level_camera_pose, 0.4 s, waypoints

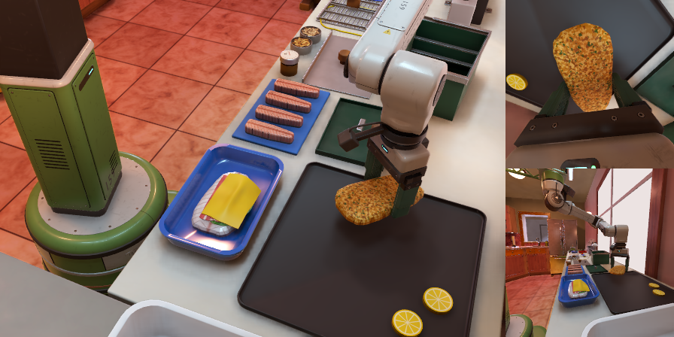R 230 637 606, 0 100 0, -37 0 93, 77. Base. Camera 1559, 0 69 72, 100 0 0
R557659402500600500463500593077 B500500500

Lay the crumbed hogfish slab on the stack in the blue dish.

R555658402500600500463500593076
